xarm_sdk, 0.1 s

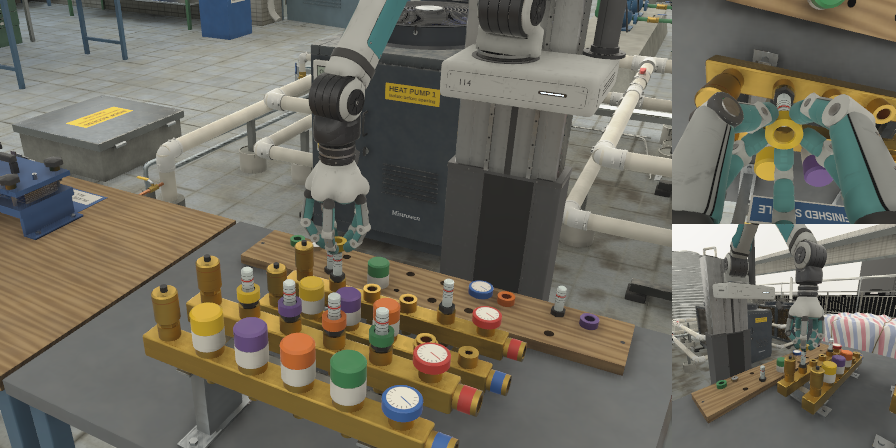R 638 -99 167, 0 1 -100, 66 75 0, 27, tips 0 -22 146, 21 -7 147, 13 17 146, -12 17 146, -20 -7 146. Base. Camera 1520 390 712, -78 -43 -45, -49 87 0
arm.set_servo_cartesian([638.5, -99.4, 166.9, 179.7, -0.2, 138.4])
arm.set_gripper_position(143)
arm.move_thumb(0.0, -21.5, 146.3)
arm.move_index(20.5, -6.9, 146.6)
arm.move_middle(12.8, 17.3, 146.3)
arm.move_ring(-12.3, 16.7, 146.5)
arm.move_little(-20.4, -7.2, 146.0)
base.move(0.0, 0.0, 0.0)

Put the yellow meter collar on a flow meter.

arm.set_servo_cartesian([639.2, -99.8, 156.9, 179.7, -0.1, 138.4])
arm.set_gripper_position(61)
arm.move_thumb(0.0, -13.7, 142.4)
arm.move_index(10.8, -3.0, 141.4)
arm.move_middle(7.8, 8.4, 141.4)
arm.move_ring(-6.3, 7.8, 141.4)
arm.move_little(-11.7, -5.2, 141.1)
base.move(-0.1, 0.0, 0.0)
